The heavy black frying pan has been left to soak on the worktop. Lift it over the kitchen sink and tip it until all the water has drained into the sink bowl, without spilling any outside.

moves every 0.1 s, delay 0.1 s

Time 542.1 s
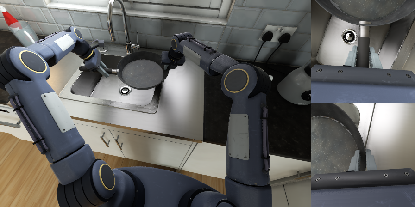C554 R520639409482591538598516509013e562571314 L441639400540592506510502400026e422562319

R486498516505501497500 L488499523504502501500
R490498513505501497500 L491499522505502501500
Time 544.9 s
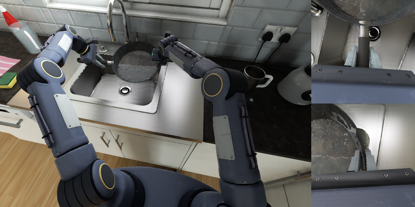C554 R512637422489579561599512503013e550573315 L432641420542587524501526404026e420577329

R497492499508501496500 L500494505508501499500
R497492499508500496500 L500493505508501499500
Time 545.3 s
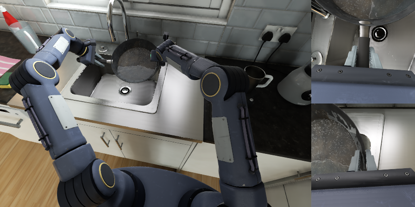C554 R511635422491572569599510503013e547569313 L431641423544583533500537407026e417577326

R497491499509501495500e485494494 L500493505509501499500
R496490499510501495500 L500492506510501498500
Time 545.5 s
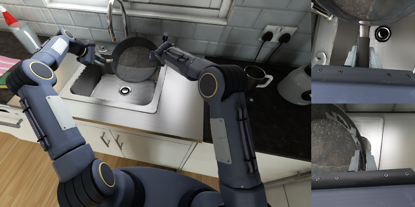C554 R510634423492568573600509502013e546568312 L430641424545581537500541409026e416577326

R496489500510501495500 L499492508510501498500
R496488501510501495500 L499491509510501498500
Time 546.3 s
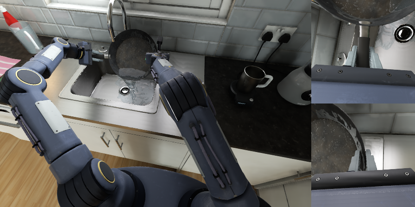C554 R507627425499543590600503500012e520567302 L427637432551564558500567426026e409580322

R495491498512503494500 L499491508512501497500
R495489498513503494500 L498490509513501497500
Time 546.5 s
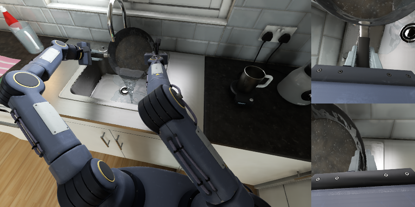C554 R506626425500536593600500500012e508574298 L427637434553558562501573431026e407583322

R493487499515503494500 L497489511514501496500
R493486499516503494500 L498488512516502496500
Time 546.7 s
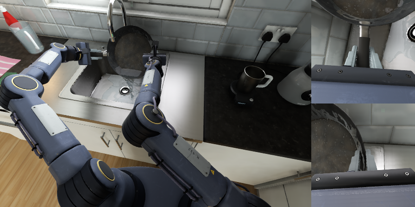C554 R504624426502527596600498498012e497586294 L426635436555551566502579439026e404586321

R492487499516504494500 L497488512516502496500
R491488498516504493500 L497489511517501496500
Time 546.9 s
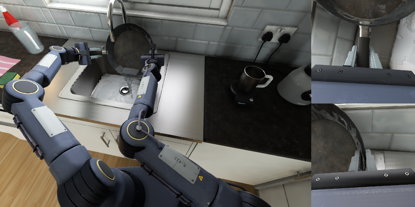C554 R502621426505513599600495495012e489607290 L424634440558539571503587450026e402594322

R491489498516503493500 L497490510516501496500
R491492497514503494500 L497490509515501496500
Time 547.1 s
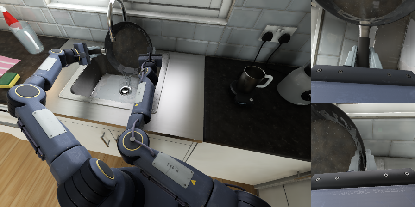C554 R501619426507504600600493494012e488613289 L423633442559531574505591458026e401597322

R493494497511503495500 L499492507512501496500
R495496498508503496500e503509502 L500493504508501497500
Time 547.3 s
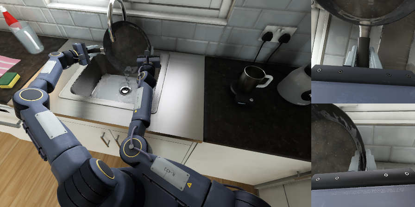C554 R499618426508494600599491492012e489624289 L422632444561522576507594467026e401603323

R498496498504502497500e501498503
Re500494503 L504494499502500499500
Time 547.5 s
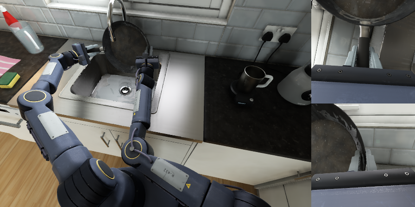C554 R498618426508490599599490491012e490628288 L421631445562518576508595471026e402606324

hold
R500498498 L504496498
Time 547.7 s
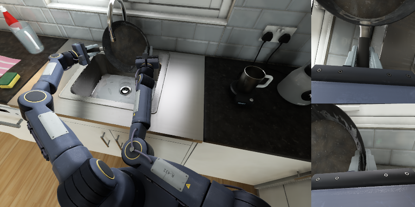C554 R498617426508490599599490491012e490629289 L421631445562518577508595471026e402607324

hold
hold
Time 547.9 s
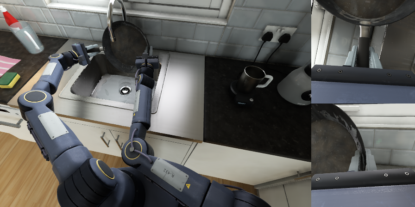C554 R498618425508490599599490491012e490629289 L421632445562518577508595471026e402607324

hold
hold
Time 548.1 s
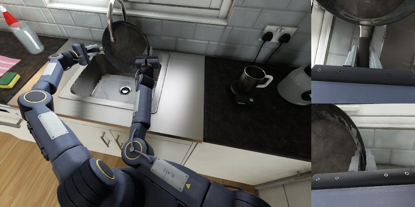C554 R498618425508490599599490491012e490628288 L421632445562518577509595471026e402607324

hold
hold
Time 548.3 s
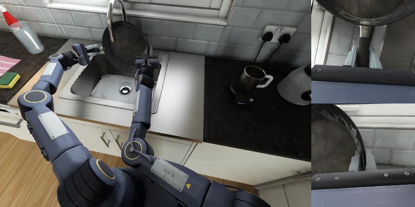C554 R498618425508490599599490491012e490628288 L421632445562518577509595471026e402607324

hold
R502498499499501498500 L505495497499500500500
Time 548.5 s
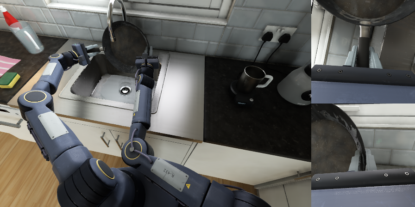C554 R498618425508490599599490491012e490628288 L421632445562518577509595471026e402607324

R504499499496501499500 L507496495496500501500
R508500499491501501500 L509497491492499502500
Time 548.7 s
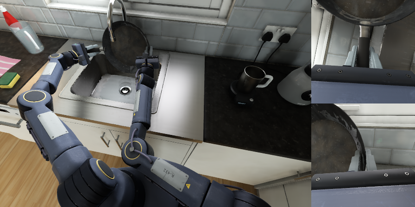C554 R498618426507493599599490492012e489627288 L422632444561521576508594467026e401605323

R510502499488501502500 L510499488488498503500
R510506499485500502500 L510500486486498504500
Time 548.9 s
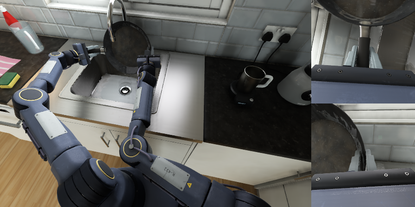C554 R500619426507500600599492493012e489623288 L423632443560527575507592461026e401602323

R511508498484500502500e506435506 L511502484484499505500
R510509497485500502500 L509501485485499504500
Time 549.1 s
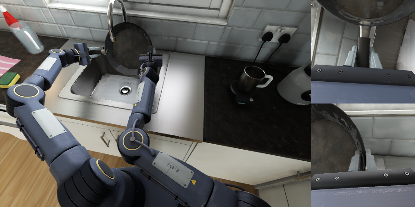C554 R502621426505512599600494495012e488613289 L424634440558538572505587451026e401596321

R510509497485500501500 L509501486486498504500
R510510497487499500500 L508500488488498503500
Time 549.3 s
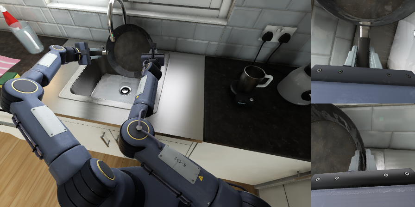C554 R504623426504524597600497497012e490600291 L425635437556548568502581441026e403590321

R506504496491499500500 L506498490491499502500
R504503495493499500500 L505498492493499502500
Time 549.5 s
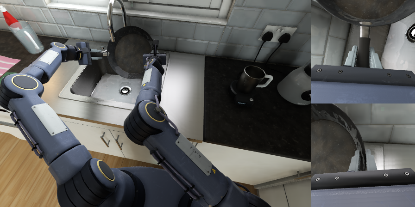C554 R505626426502533594600499499013e498584295 L426636435554555564501575434026e405585321

R503499495493499499500 L505498493493499502500
R505502495493500499500 L506498492493499502500
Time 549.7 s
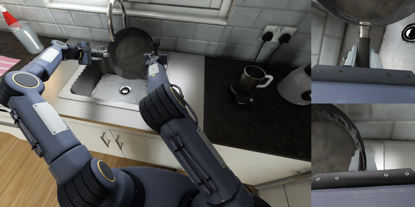C554 R506627425500540592600500500012e515570300 L427637433552561560501570428026e407582322

R507504495491500500500 L508498490491499502500
R508510494486499501500e554493522 L509501486487499503500
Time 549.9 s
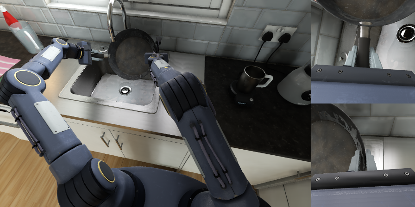C554 R507628425499546589600502500012e525566304 L428638431551566556500565424026e409580322

R509511494483498501500 L510502484484498504500
R508511494482497501500 L510501484483498504500
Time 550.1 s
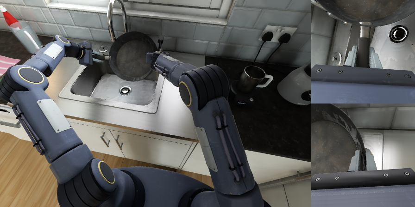C554 R508630424497554584600504501012e532565306 L429639429549572550500557418026e410579323

R507510494482497501500 L508500483482498503500
R507509494482497501500 L508499484482498503500
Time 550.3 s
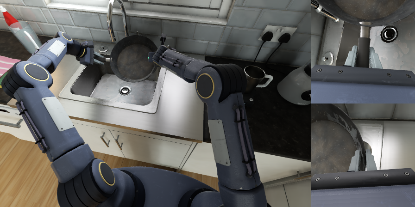C554 R510633423493568573600508503012e547568312 L430640424545581538500542409026e415577326

R507509494483497500500 L508499484483497503500
R507509493483497500500 L509498483483497503500
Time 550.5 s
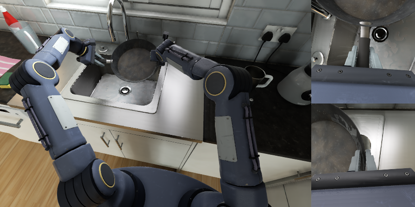C554 R511635422490575566599511503012e550571314 L431641422543585530501532405026e417577327

R508507488484496500500 L510496477484497503500
R510505483486495499500 L513494470486496502500
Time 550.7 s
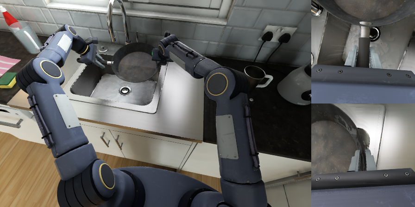C554 R513638420486584553599514504012e554577317 L433641416540590517503517402026e422577329

R514501476489495498500 L518491463489496501500
R520498469491495498500 L524490457491496500500
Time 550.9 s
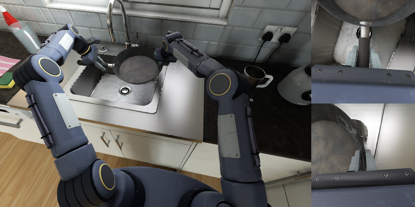C554 R516639415484588544599515506012e557577317 L436641409539591511507508401026e422570325

R528497466494496498500 L532490458493498499500
R535497466496498498500 L538491463495500499500
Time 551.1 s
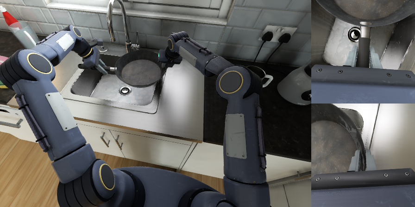C554 R519638410482590540598516508012e560574316 L440640402539592508509504401026e422566323

R541497467497500498500 L543493471497502499500
R545498468499502497500 L547494477498504499500
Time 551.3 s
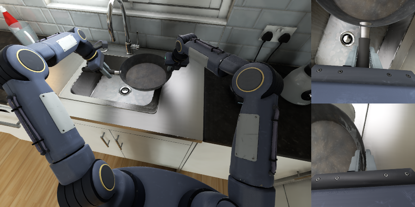C554 R529638402482591537598517507012e572566310 L450639394540592504509501400026e423558317

R548498470499503497500 L549495484500505499500
R550498472500505497500e530482476 L551496490500507499500
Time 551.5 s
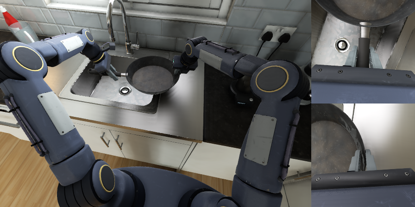C554 R537638397483591537599517505012e576563307 L457638391540591503507500400026e425557316

R549499474500506497500e526485476 L551496496500508499500
R549499476500506498500 L551497499500508499500
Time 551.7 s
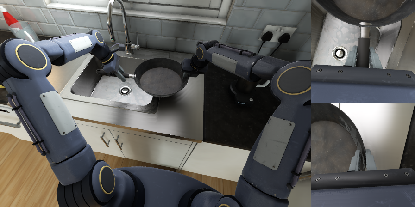C554 R548638392485591538599516500012e583559302 L468638389541591500501500400026e427556317

R550498477500507498500 L552496502500509499500
R551498478499508497500 L554496504501510499500
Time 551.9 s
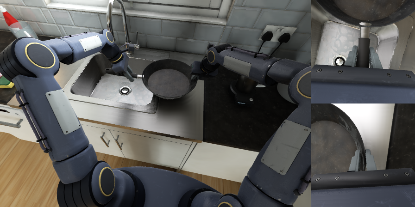C554 R558638387487591539598517494012e588556296 L479638389541591497495499400026e431556320

R546501480499508497500 L550499505501509499500
R540505482499507497500 L545503506501509499500
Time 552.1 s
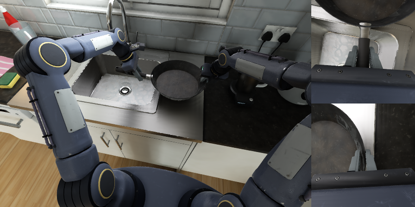C554 R569638382490591540598517487012e592553290 L490638390542591495488499401026e436558324

R529511487499505497500 L533509505500506499500
R518517491 L522516503500504499500
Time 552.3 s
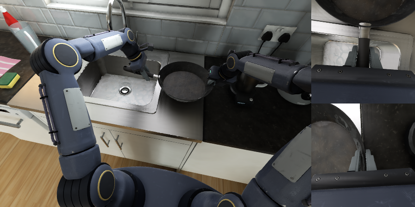C554 R577640379492591540597517481012e595552287 L498640392542591492482499402026e441561328

R507518495499500497500 L510518502500502499500
R502516497 L504516501
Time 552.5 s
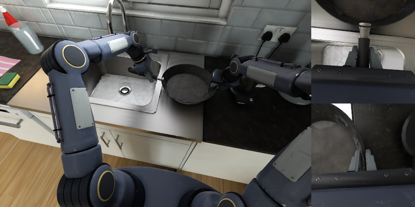C554 R580645378493592540596516479012e596553287 L502646392542590490480498402026e444566332

R499511498 L501510500
R499506498 L501505499
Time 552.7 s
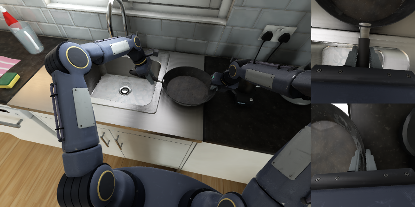C554 R580647378493592540596516479012e596554287 L502648392542590490480498402026e444567332

hold
hold
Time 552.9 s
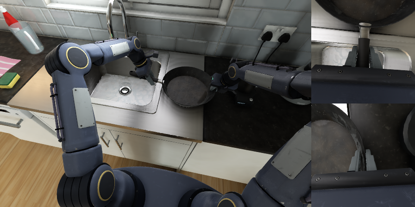C554 R581648378494591540596516479012e596554288 L502649393542590491480500402026e444567333

R499501499498499497523 L501499499499500500531
L501500499
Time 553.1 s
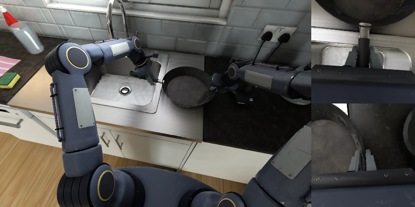C554 R581648378494592540596516478012e596554288 L502649393542590491480500402026e444567333

R498501498499498498500
R499501498
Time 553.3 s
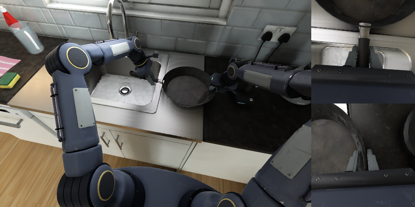C554 R580648378494592539597515479026e596554289 L503649393542590491480499402026e444568333

hold
hold
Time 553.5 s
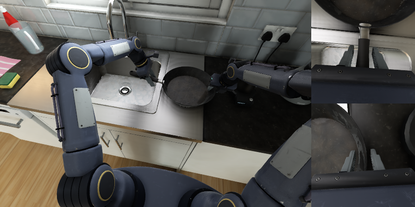C554 R580649378495592539597514480035e596554289 L503649393542590490480499402050e444568333

hold
R501494497 L499494499
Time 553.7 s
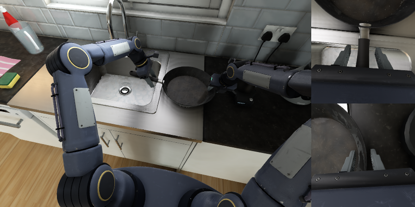C554 R580649378495592539597514480035e595554289 L503649393542590490480499402057e444568333

R501487495 L499486499
R501475492 L500474498
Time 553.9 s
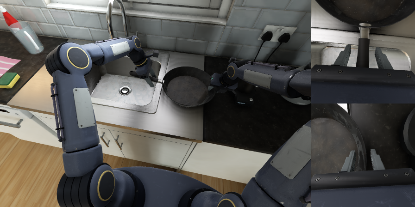C554 R580647377495592539597514480035e595554288 L503648393542590490480499402057e444567333

R501463490 L500462497
R499457485 L498457491
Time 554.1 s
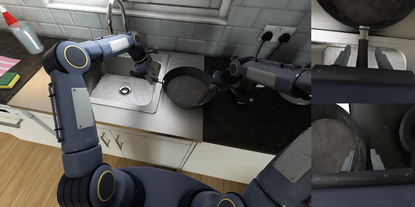C554 R580641375495592539597514480035e595551285 L503642392542590490480499402057e444565331

R497457480 L496459482
R494462473 L494465473
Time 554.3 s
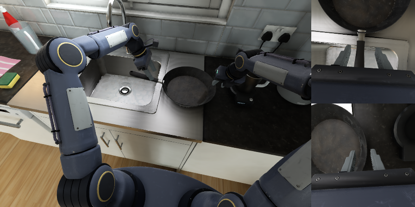C554 R580632372495592539597514480035e595547280 L502632390542590490480499402057e444561328

R493466467 L493468466
R493474468 L494475468
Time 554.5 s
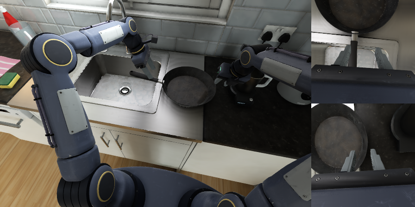C554 R579624366495592539597514480035e594543272 L501625384542590491480499402057e441555323

R495482476 L496483477
R497490487 L497490488
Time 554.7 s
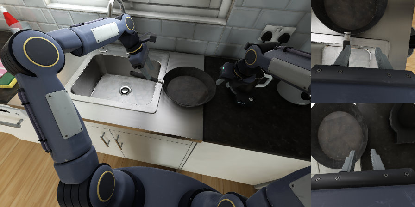C554 R577618359495592539597514480035e592538263 L499619377542590491480499402057e438549315

R499495495
L500499498
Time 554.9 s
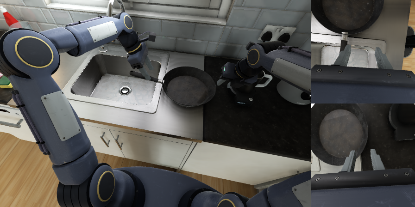C554 R577617358495592539597514480035e592538261 L499618376542590490480499402057e438548314

hold
hold
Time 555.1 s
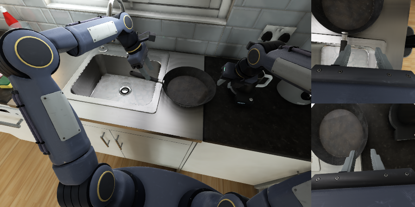C554 R577617358495592539597514480035e592538261 L499618376542590490480499402057e438548314

hold
hold
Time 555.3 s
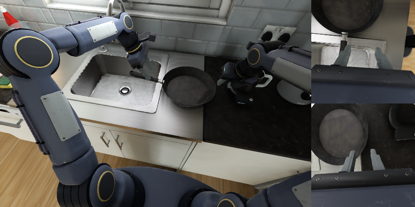C554 R577617358495592539597514480035e592538261 L499618376542590490480499402057e438548314

hold
hold
